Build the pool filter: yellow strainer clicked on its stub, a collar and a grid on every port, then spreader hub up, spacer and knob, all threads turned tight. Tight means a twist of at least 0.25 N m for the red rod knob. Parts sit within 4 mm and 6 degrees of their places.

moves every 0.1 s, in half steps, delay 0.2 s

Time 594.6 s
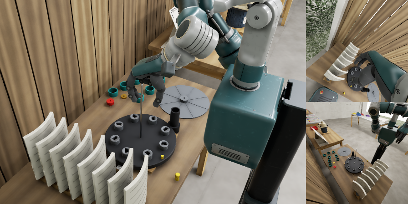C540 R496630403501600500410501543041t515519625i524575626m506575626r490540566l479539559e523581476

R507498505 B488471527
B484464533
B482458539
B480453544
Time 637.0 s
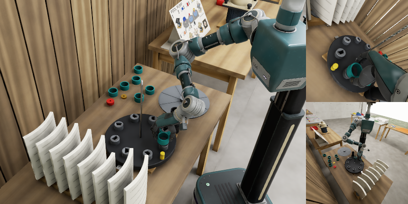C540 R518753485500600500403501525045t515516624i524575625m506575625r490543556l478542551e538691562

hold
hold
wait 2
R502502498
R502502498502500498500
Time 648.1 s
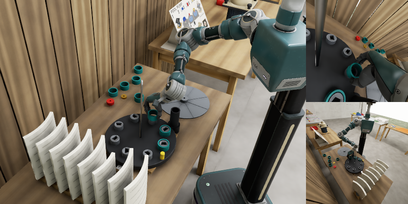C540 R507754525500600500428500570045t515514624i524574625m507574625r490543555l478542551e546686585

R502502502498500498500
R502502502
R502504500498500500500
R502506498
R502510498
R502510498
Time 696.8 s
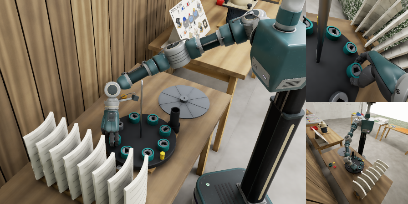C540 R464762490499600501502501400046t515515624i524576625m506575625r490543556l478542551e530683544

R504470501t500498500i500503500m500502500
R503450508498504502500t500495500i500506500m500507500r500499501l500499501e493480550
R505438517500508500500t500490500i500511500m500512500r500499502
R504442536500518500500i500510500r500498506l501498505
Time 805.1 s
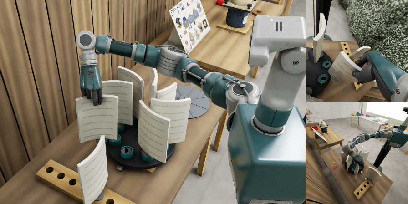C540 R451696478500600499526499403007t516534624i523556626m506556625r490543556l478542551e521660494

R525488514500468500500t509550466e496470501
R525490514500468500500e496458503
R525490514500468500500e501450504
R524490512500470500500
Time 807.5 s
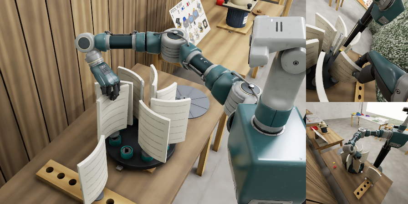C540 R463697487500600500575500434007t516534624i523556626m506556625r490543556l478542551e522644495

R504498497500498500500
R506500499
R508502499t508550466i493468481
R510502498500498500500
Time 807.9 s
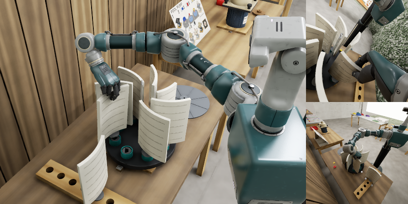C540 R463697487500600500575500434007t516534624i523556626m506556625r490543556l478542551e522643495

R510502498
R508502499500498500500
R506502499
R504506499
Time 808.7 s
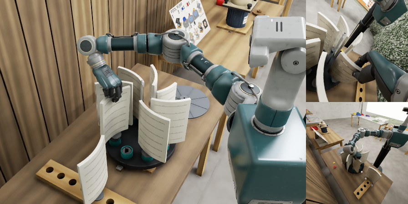C540 R465700488501600500576499435007t515534624i524556626m506556625r490543556l478542551e523645496

R495508497
R495508497502500498500
R495506497502500498500
R496506499499500496500
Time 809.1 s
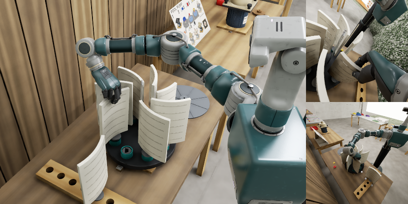C540 R464702488502600499576498435007t515534624i524556626m506556625r490543556l478542551e521646495

R496506499
R498508498500500498500
R498508498502500498500
R499506496
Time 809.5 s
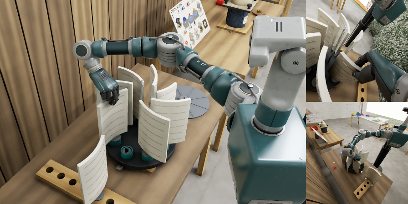C540 R462704488504600499576496435007t515534624i524556626m506556625r490543556l478542551e518647493

R504496497500500500500
hold
R504498499
hold
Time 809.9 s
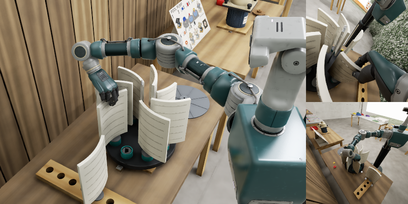C540 R462704488505600499576496435007t515534624i524556626m506556625r490543556l478542551e517647492

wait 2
R502500498t505536483i495478490m499482490
Rt501509497i499495498m500495498
Rt500499500i500501500m501500500
R502496498i499502500m501501500
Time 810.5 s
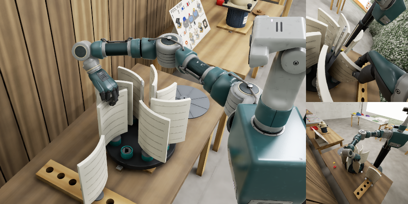C540 R462705488505600499576496435007t515534624i524556626m506556625r490543556l478542551e517647492

R502486498t500500499i500502500m500502500e493492495
R503472495t500499499i500502499m500502499e493474495
R505452495t500495499i500508499m500507499r500499502l500499501e495458495
R505440491t500490501i500512500m500511500r501497503l501497503e499450492
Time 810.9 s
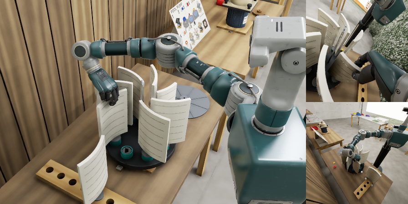C540 R462704488505600499576496435013t515531624i524558626m506558626r490543556l478542551e517647492

R510448476500502500500t500493501i500509500r500498506l500499504e506460499
R515468457500506500500t500498501r500499504l500499503e516478507
R521492433500508500500l500501504e523492514
R523508413500510502500r500500502l501499504e523500516
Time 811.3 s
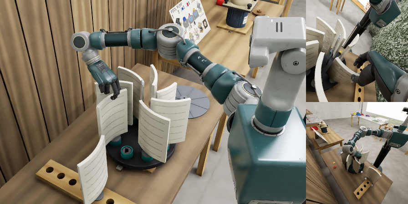C540 R462693486504600499576496435031t515523624i524569626m506568625r490540559l478540554e518637492

R521518399500508502500r500500502l501499504e514504510
R514522394500504502500r500500502e498504498
R503520392500496502500r500500502e479504485
R493516390498488502500r500500502e460500470
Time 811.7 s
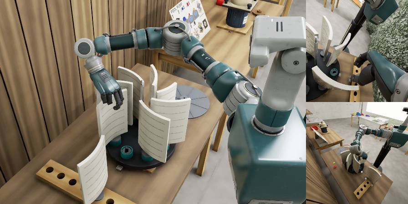C540 R466694469504600500572497430031t515524625i524569625m506570625r490540563l478539558e523636495

R483512391498482502500r500500502e446500457
R475508395498478502500e440498446
R468504402499472504500e434498435
R465504415499470504500e434500428
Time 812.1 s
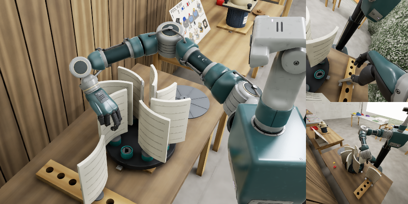C540 R464698447503600500577498436031t515524625i524569625m506570625r490540565l479539560e515636489

R470514434500474502500
R476526456500480502500
R488536476500488502500
R496536491498494502500
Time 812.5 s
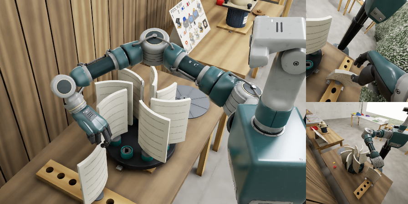C540 R457700429501600500588499452031t515524625i524569625m506570625r490540566l479539560e502635475

R502530498
R502520498500500500500
R502510498
hold
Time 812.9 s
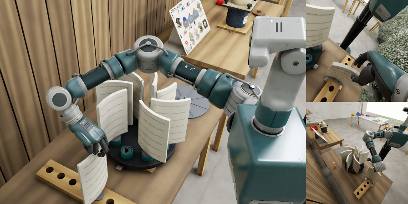C540 R455707426500600500591500458031t515524625i524569625m506570625r490540566l479539560e499640472

hold
hold
R502506498t500506500i500495500m500495500
R502514498
R502520498t500506500i500495500m500495500
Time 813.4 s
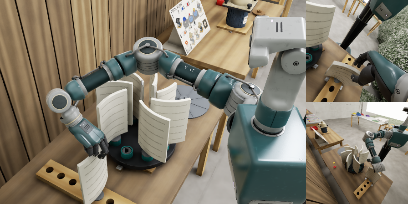C540 R455709426500600500591500458031t515524625i524569625m506570625r490540566l479539560e498640471

R502520498t500505500i500495500m500495500
R502518498t500505500i500495500m500495500e497504494
R502512498t500505500i500495500m500495500
R504506497t500505500i500495500m500494500
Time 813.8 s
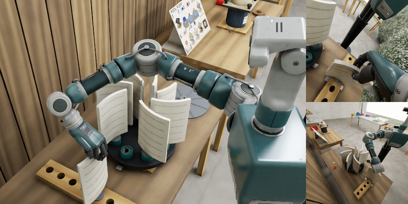C540 R455712426500600500591500458017t515531625i524563625m506563625r490540566l479539560e498643471

R504504497t500501500i500495500m500494500
Rt501511496i499495498m500495497
R502502500t504533484i497486494m499487492r500500498l500501498
Rt508550468i495478488m498479486r500500497l501500497
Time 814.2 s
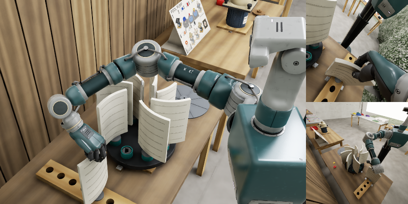C540 R455714426500600500591500458010t515533625i524558626m506558626r490540566l479539560e498643470

Rt509552463i494474486m498475484r500500497l501500497
Ri494473485m498474483r500500497l501501497
Rr500500497l501500498
Rr500500497l500500498
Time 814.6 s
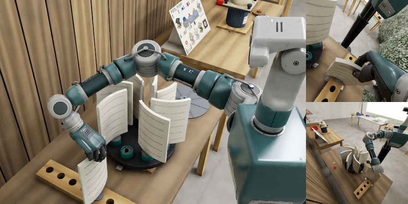C540 R455715426500600500591500458005t515537624i524557625m506557625r490540563l479539557e498643470

Rr500500497l500500498
hold
Rr500501498l500501498
hold
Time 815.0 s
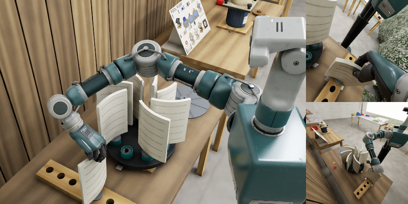C540 R455715426500600500591500458005t514537624i524557625m506557625r490540560l479540554e498643470

hold
Rt510550464r499501499l500501499
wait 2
R502482498r500501499
R504464497
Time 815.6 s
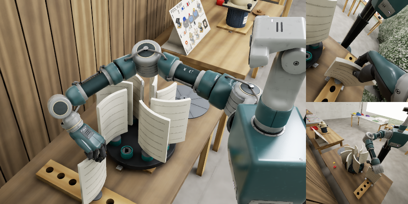C540 R455715426500600500591500458005t515537624i524557625m506557625r490541557l478542552e498643470

R508454499500502502500
R514458500500508500500
R522468500500516500500
R533478502500524500500e529482536
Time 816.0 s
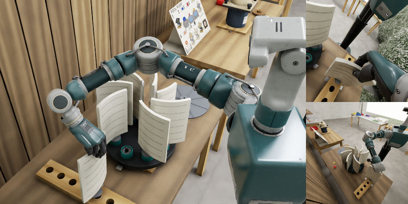C540 R455708426500600500590500457005t515537624i524557625m506557625r490542556l478542551e499640472

R539486503500532500500
R543488503500538500500
R541492501500538500500
R536494500498538500500
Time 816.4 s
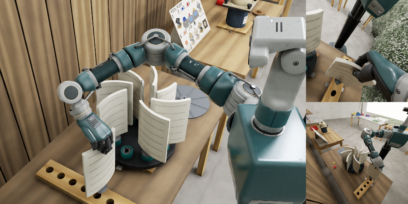C540 R462704427500600500580500440005t515537624i524557625m506557625r490542556l478542551e505637479

R532496498498538500500
R528496497500538500500e543494535
R523496494500538500500
R519498493500538500500
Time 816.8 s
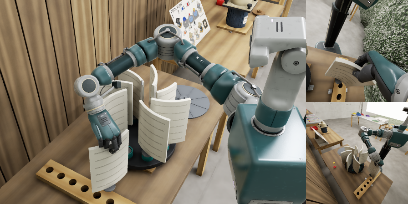C540 R469703427500600500560500420005t515537624i524557625m506557625r490542556l478542551e515637489

R513498494500536500500
R509498492500536500500
R507498493500538500500
R507500495500538500500e532494519
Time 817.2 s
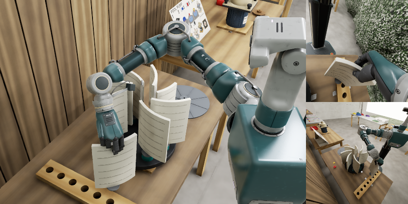C540 R472703426500600500536500407005t515537624i524557625m506557625r490542556l478542551e522636495

R510500498500538500500
R514498501500538500500
R518498509500538500500t509550465i494472485r500501499
R523498514500536502500
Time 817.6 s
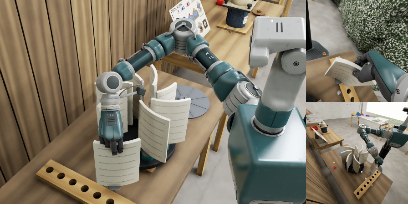C540 R474703426500600500508500400005t515537624i524557625m506557625r490542556l478542551e529636499

R527496517500534502500
R530494521500534500500
R533494525500534500500
R534494529500532500500
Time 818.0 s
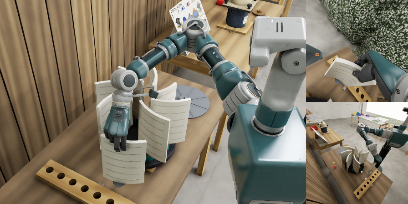C540 R478703429500600500482500402005t515537624i524557625m506557625r490543556l478542551e540637504

R534492533500532500500
R532490533500532500500
R528490534500534500500
R525490536502534500500
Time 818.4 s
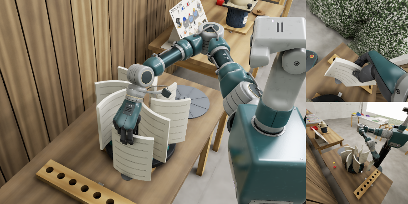C540 R485702436500600499459499409005t515537624i524557625m506557625r490543556l478542551e555643509

R523488539502534498500
R517488540500534498500
R511486539500536500500
R505486538500536500500
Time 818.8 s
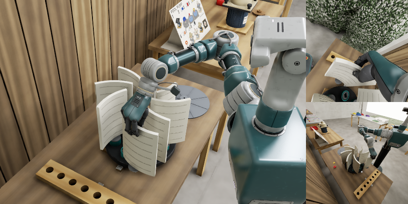C540 R490700444500600499437499422005t515537624i524557625m506557625r490543556l478542551e570651510

R496486537502536500500
R490486536502538500500
R484486535500536500500t509549465i494472483
R480486534500536500500
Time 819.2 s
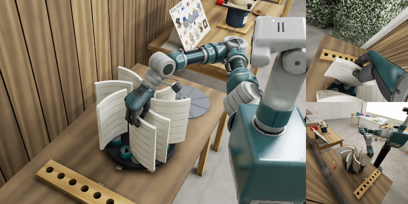C540 R490697453500600499419500442005t515537624i524557625m506557625r490543556l478542551e579656509

R475486533500536500500
R473486529502534500500
R474486527502530500500
R474488523500528500500
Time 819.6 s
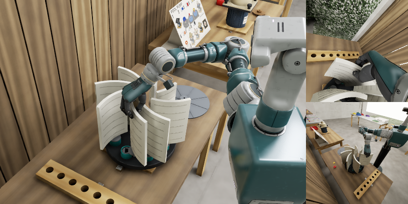C540 R485694461500600499406500465005t514537624i524557625m506557625r490543556l478542551e580656509

R475490521500526500500
R478492516500522500500
R484498513500518500500
R488502510502514502500
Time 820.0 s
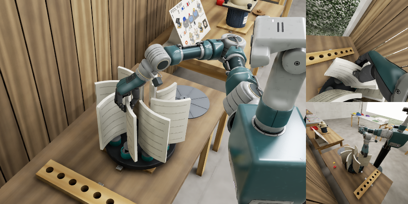C540 R479693466500600499401500485005t514537624i524557625m506557625r490543556l478542551e576654510

R491506506502510502500
R492510503500506500500
R494514501500504500500
R498512500500504500500
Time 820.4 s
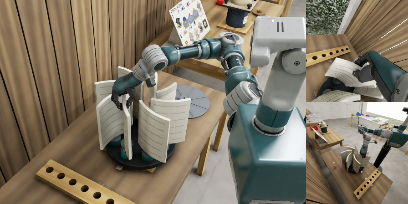C540 R476694469500600499400500494005t514537624i524557625m506557625r490543556l478542551e574652510

R500508500
R502504500
R502502498
hold
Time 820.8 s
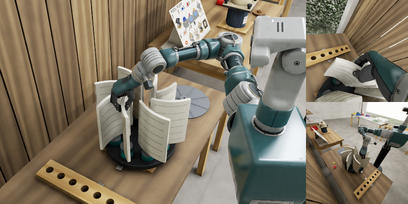C540 R476697469500600499400500496005t514537624i524557625m506557625r490543556l478542551e573652510

hold
hold
hold
R504500497
